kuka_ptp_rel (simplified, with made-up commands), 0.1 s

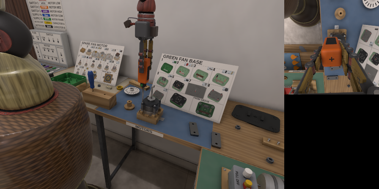R joints 42 -6 33 108 0 45 52, 354 -293 279, 0 0 -100, 100 -8 0, 41. Torso joints 287. Base. Camera -242 -489 484, 83 28 -48, 33 -94 3

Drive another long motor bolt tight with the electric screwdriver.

PTP_REL {A1 0.02, A2 -0.12, A3 -0.14, A4 0.00, A5 0.01, A6 0.26, A7 -1.99}
GRIP(31.8)
